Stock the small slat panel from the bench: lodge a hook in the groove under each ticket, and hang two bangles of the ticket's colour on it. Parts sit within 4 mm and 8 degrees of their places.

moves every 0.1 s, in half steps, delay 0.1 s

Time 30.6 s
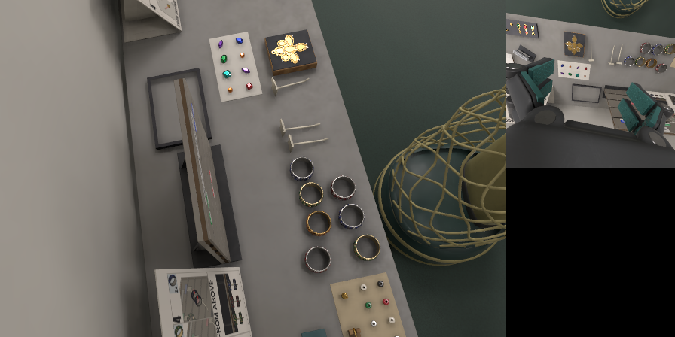C570 R518635412499600499502499400112e618537465

hold
B498500505
B493500517
B487500533
R503498494 B481499548
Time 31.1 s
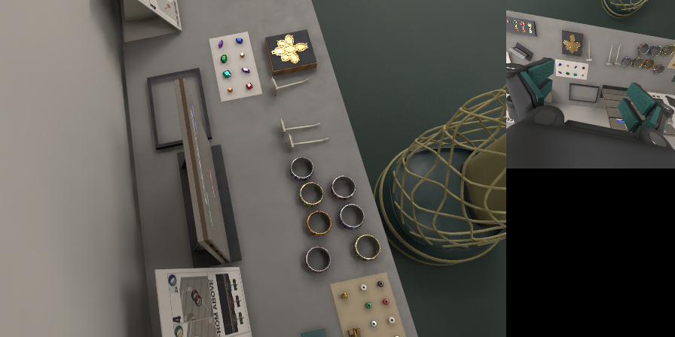C570 R519635404499600499507499400112e616537462

R503498491 B477499560
R503498491 B474498566
B472498569
B473498566
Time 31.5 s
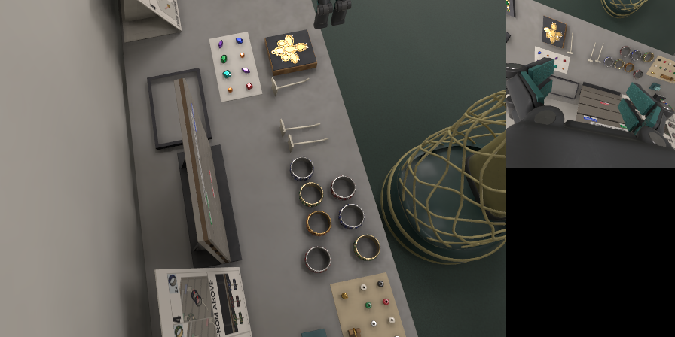C570 R524635373500600499523499403112e611537450

B476499559
B481499548
B486499534
R497502503 B493500517
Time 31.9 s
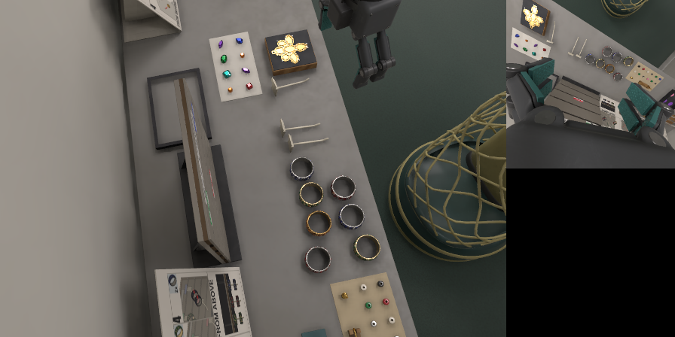C570 R535635346499600499539500408112e607537434

hold
R497500506
hold
hold
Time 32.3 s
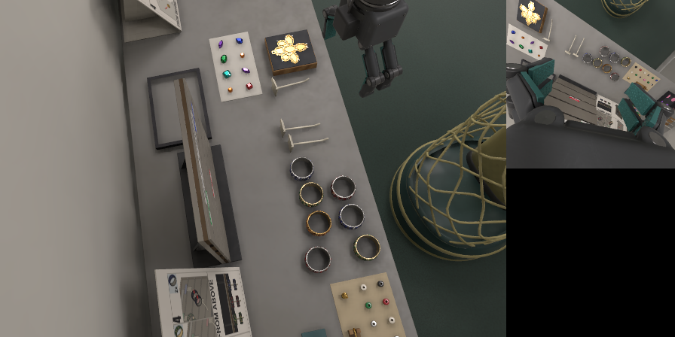C570 R535635345500600499540499408112e607537432

hold
hold
hold
hold
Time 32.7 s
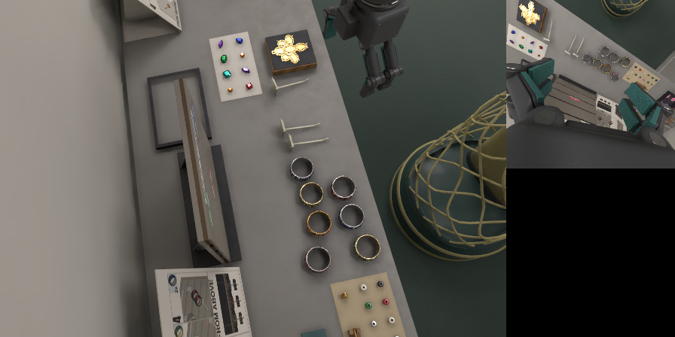C570 R535635345500600499540499408112e607537432

R501500499
R501504496499498499500
R503510491496496499500
R503518489491494497500
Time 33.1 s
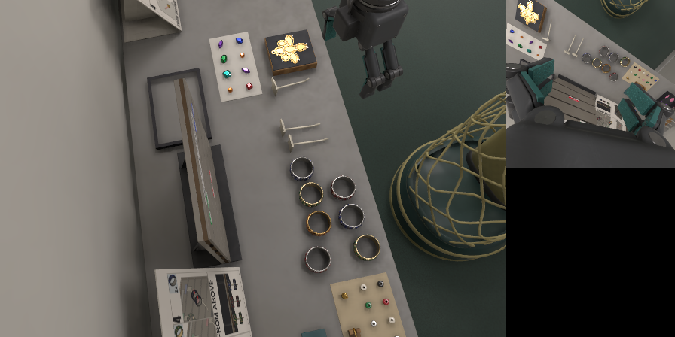C570 R536636344500600498541498409112e607537432

R504524484490492496500
R505528480489490494500e477518509
R505532474484488493500e475522512
R507538470482486493500e468530519
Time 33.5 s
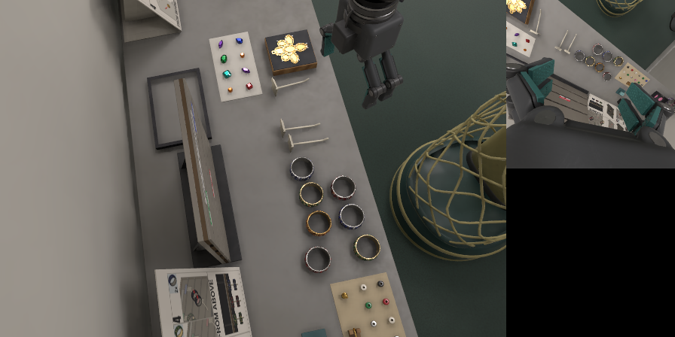C570 R536641340504600491547490412112e603540434

R508542469479486493500e463536523
R510544467473486493500e461540529
R511546463470484493500e458544532
R512546462469484495500e455552534
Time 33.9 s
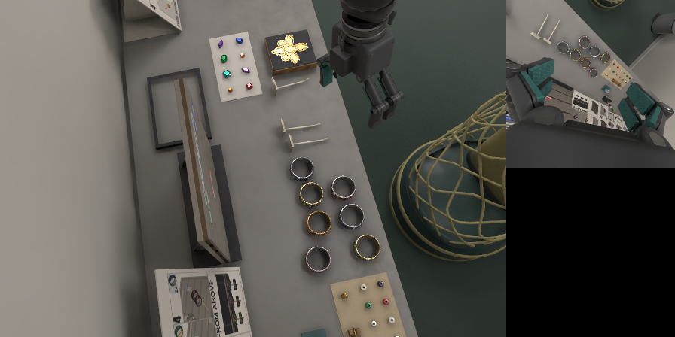C570 R538651332511596473556471423112e593550440

R512546462467486496500e455558537
R511544463465488496500e455562540
R508542463463490498500e455568543
R507542465462490499500e455574546
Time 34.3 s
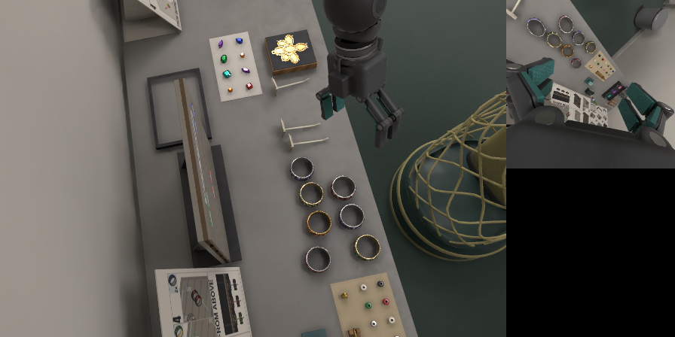C570 R540661324517586452562453438112e583562447

R502540469460494500500e458578549
R498536473460496503500e462582553
R496536479460500506500e467586557
R493536485462504507500e471590558
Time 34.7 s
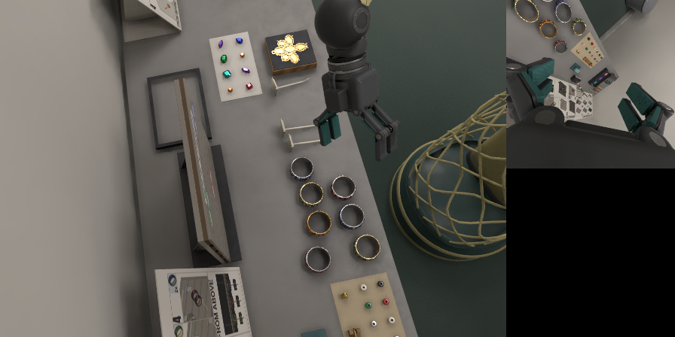C570 R540670318518570431566439455112e575579457

R486534492463508509500e477592561
R480534500466512512500e482592561
R473534510468516513500e489592565
R471536519472520514500e495594565
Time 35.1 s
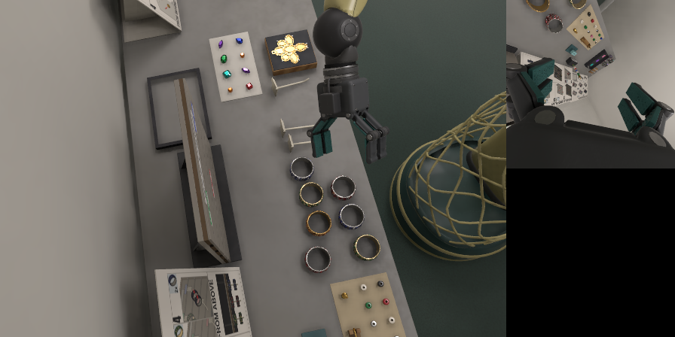C570 R536677318507552415568435465112e571597469

R465540530478522514500e502594566
R464542540482526516500e509588565
R462546550486528517500
R462552558492528517500
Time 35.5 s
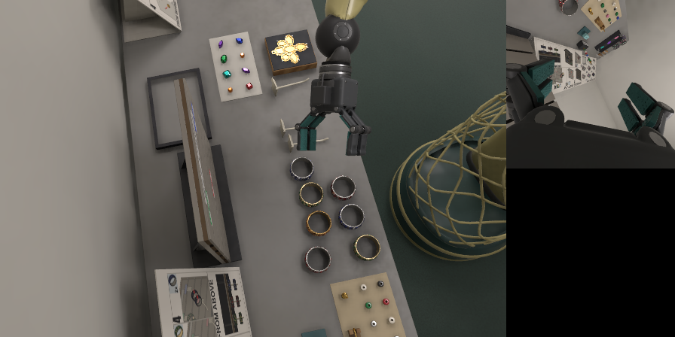C570 R529685325489542410569438463112e572611478

R463556567497530517500
R465558575502530516500e532568559
R471558581507530513500e536566558
R475562588513530513500e542564560
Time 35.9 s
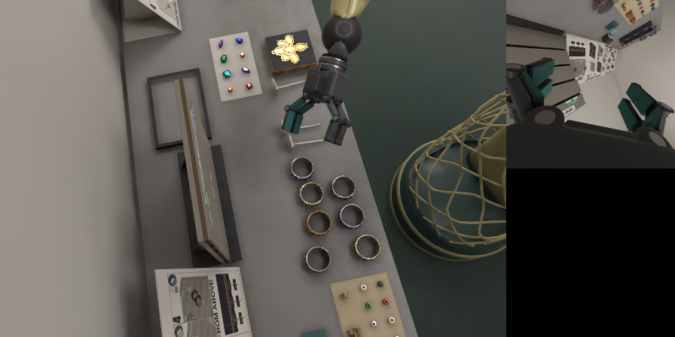C570 R520699342462539416565446446112e579630495

R480564592517528511500e543554556
R485564595518526510500e544544552
R491562595520524508500e546538550
R497562598523522505500e546538548
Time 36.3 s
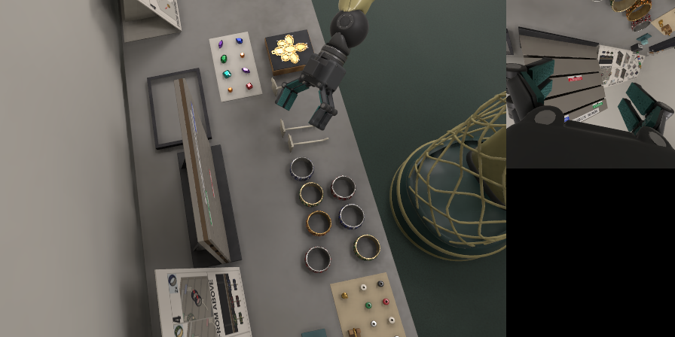C570 R517713363444546431556460428112e589641506

R502558598524520504500e549530542
R508554595524520501500e547522541
R512550590525518500500e544520535
R515546585525514500500e541514532
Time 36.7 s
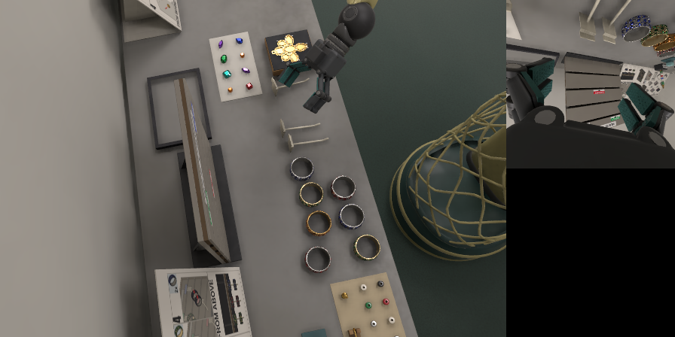C570 R518723381436555446547473416112e597645513

R518542579524512498500e537508528
R518536573523512497500e536510524
R518532568521510496500
R519530561518508496500
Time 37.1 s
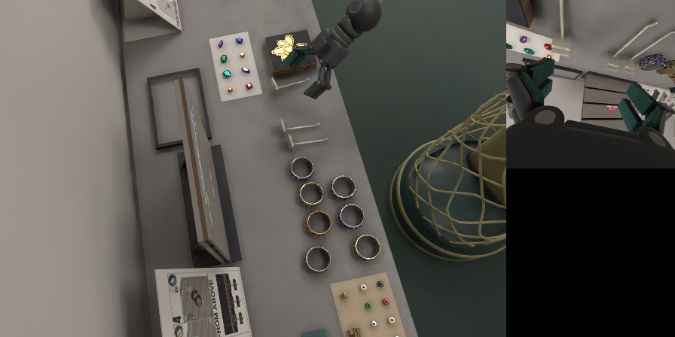C570 R521732399433564462539487409112e605648520

R519522552517506497500
R517518542514504497500
R513514535511504497500
R510512527508504497500
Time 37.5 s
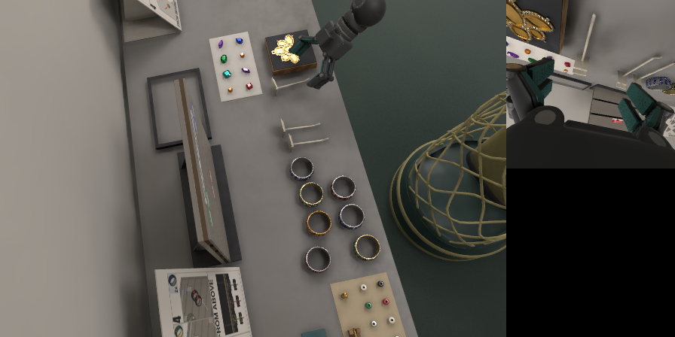C570 R525737410433569472535497407112e611648524

R509506517507502499500
R504502507
R501500501
hold
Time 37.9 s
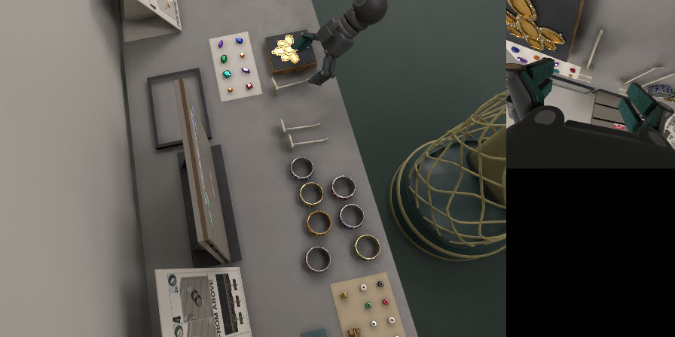C570 R526738413433571476534500406112e613648525

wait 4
R501498499
hold
R501498499
hold
hold
R501498499500500500460
R501498499500500500460
R501500499500500500460
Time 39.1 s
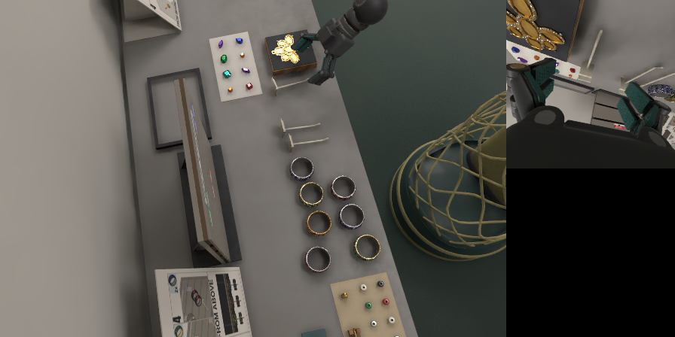C570 R527738413433571476534500406101e613648525

R500500497500500500461
hold
R500498500
R497504500499500504472
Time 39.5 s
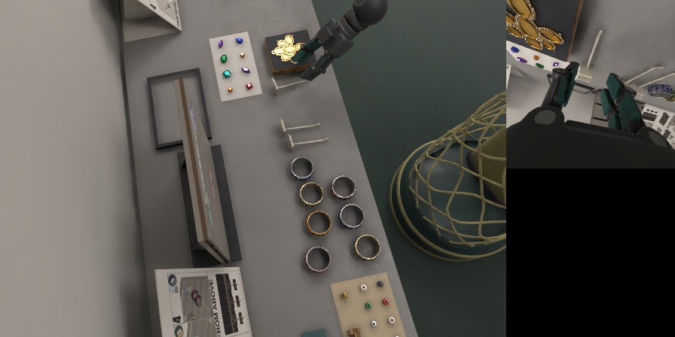C570 R527738413434571476534500406051e613648525

R493518499496502513500
R486534497493502521500
R479542496490502527500
R479546496490502530500e471528478
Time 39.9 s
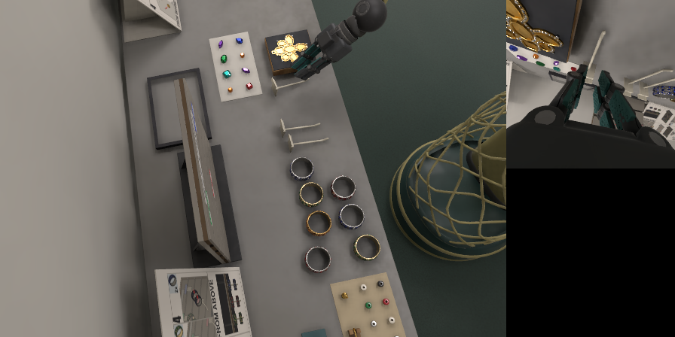C570 R523744413424560474533500406022e610650522

R484544496489502528500
R490542496490500524500
R494534497
R497524497
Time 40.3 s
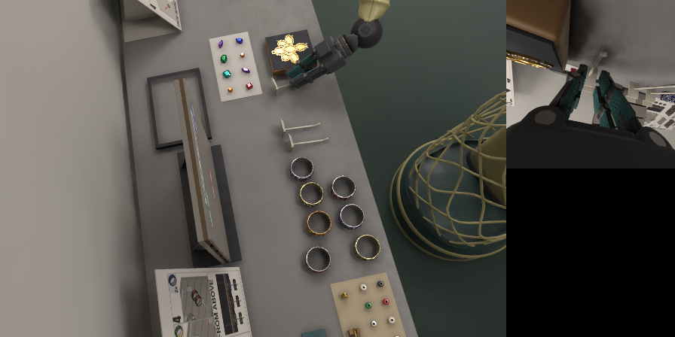C570 R520752412416546471533500405022e605655519

hold
R501502499
R500500500500500500478
R500500500
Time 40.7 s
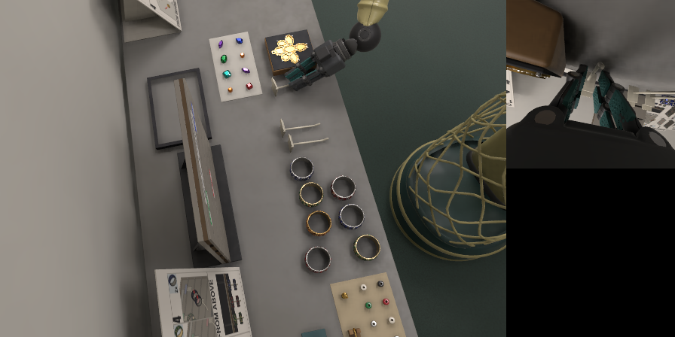C570 R520755412416546471532500405019e604656518

hold
hold
R501498499
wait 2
R500478492
R500454483501502499500
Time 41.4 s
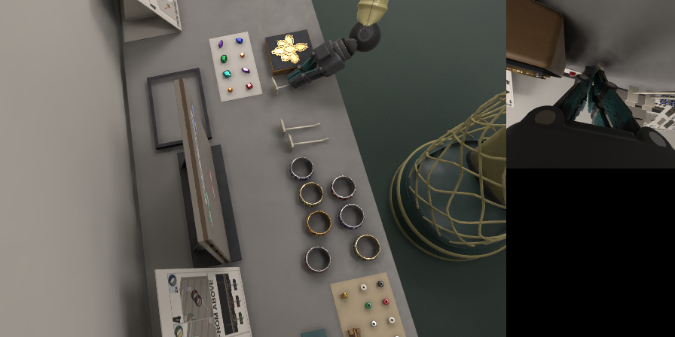C570 R520754412416546471532500405004e604656518

R497432466503502491500
R494422446504502484500
R491420429505502480500
R491424421507502479500
